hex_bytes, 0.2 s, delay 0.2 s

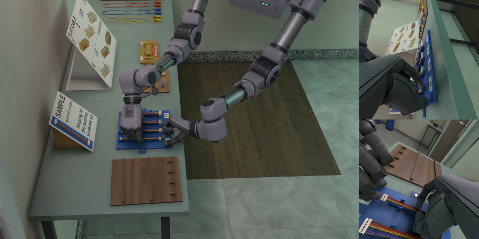R -136 1128 1293, 14 99 -2, -12 -1 -99, 0, tips 14 36 108, 22 54 110, 5 45 64, -12 43 57, -28 40 52. L -46 1117 1284, -73 68 -11, 37 25 -89, 8, tips 15 -29 124, 22 -61 124, 5 -44 74, -11 -40 66, -27 -38 60. Base. Camera 1146, 0 62 78, 100 -1 0

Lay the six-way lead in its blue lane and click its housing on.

8078037FE800800800FF08008008008008008008008008008008008008008008008468227CD800800800DB98008008008037EC801800800800800800800800800800800800800
